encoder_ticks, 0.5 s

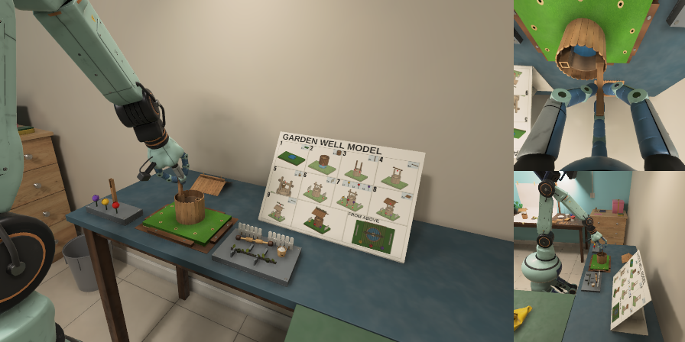R joints -9 -4 132 -28 14 -26, 420 43 144, 49 -1 -87, 45 86 24, 17, tips 0 -11 146, 11 8 147, -21 12 147. Torso joints 184. Base. Camera -148 -398 454, 87 31 -37, 35 -94 4
1949,2002,3550,1735,2205,1755,17,0,-11,146,11,8,147,-21,12,147,184,0,0,2048

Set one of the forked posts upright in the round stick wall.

1950,2002,3548,1737,2206,1752,23,0,-16,145,15,10,147,-21,12,146,184,0,0,2048
